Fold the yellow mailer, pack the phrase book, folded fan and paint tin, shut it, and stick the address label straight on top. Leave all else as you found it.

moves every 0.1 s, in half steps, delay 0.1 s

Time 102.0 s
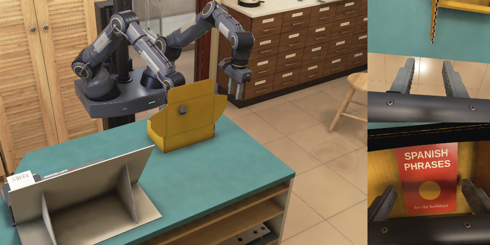C533 R493738610500600500414500450093e442639654 L554703624495600498446498584039e533643701

R472416490
R448424481500500500469
R418452465
R395476453500502500460
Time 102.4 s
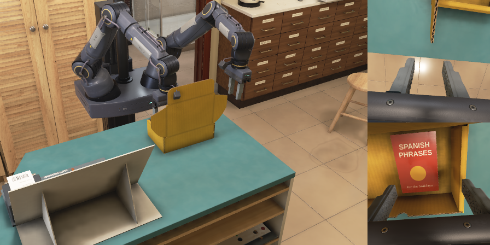C533 R485721607500600499414500450088e434632657 L554702624495600498446498584039e533643701

R391492448500502500466
R392494439500500500478
R401496429
R407498418
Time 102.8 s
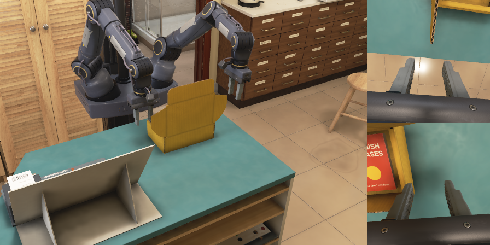C533 R462719594500600500413500450044e420627653 L554702624495600498446499584039e534643700

R414500415500502500500
R416504410
R421508410e493532447
R421512405
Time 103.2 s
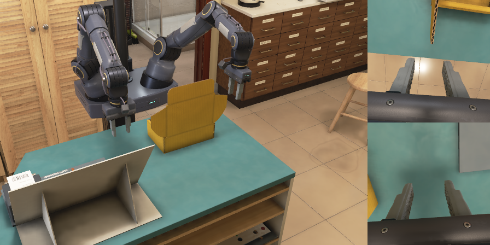C533 R443719575501600500413501451044e413629643 L554702624495600498446499584039e533643701

R425514406
R425516406
R427516409
R430518412
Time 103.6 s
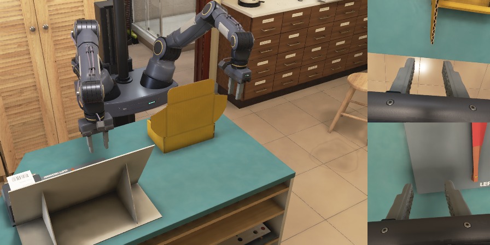C533 R426723554500600501413501451044e410639629 L554702624495600498446499584039e533643701

R442530420
R459542433
R476550449
R487550464
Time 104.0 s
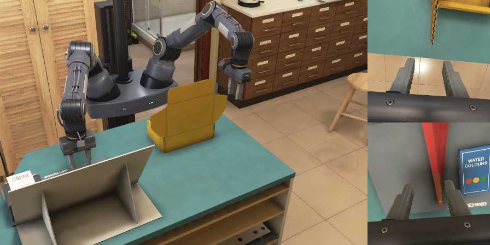C533 R415732536500600501413501451044e406659613 L554702624495600498446499584039e533643701

R496532480
R500508496
hold
hold
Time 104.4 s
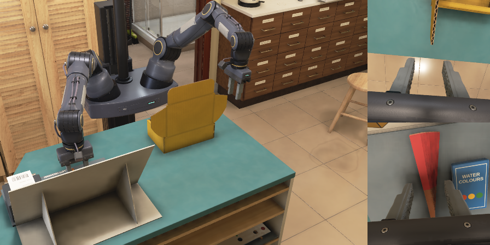C533 R414736533501600500413501451044e406664610 L554702624495600498446499584039e533643701

hold
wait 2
R502498504
hold
hold
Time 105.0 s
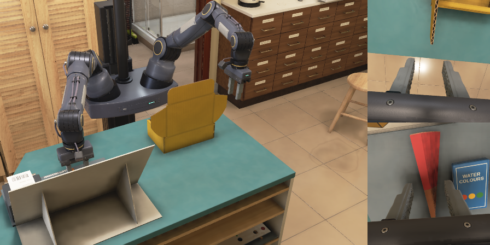C533 R414736533500600500413500451044e406664610 L554702624495600499446499584039e533643701

hold
R494512507
R489524511
R491530510
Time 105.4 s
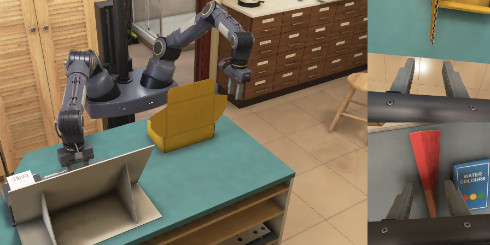C533 R414738534500600500413500451044e406663610 L554702624495600499446499584039e533643701

R496530506500500500466
R499520503
R499506503
hold
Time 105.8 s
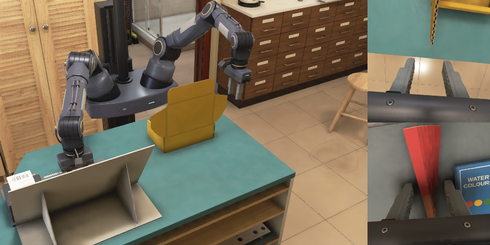C533 R413744534500600500413500451039e406664610 L554702624495600499446499584039e533643701

hold
hold
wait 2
R500478504
R501456508
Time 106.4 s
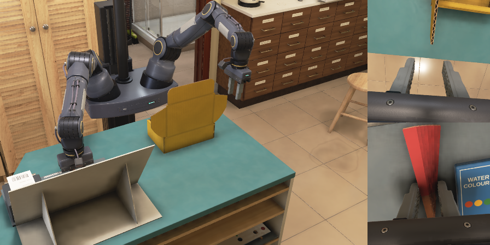C533 R413743535500600500413500451025e406663611 L554702624495600499446499584039e533643701

R509438520498506501500
R517428536498514501500
R533432562501526502500
R544444583503538501500e531424563
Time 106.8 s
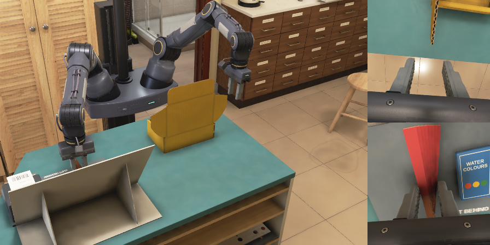C533 R415732538500600499410500455025e406655615 L554702624495600499446498584039e533643701

R551454594500544500500
R553460599500548500500
R547472602502548499500
R545484607502550499500
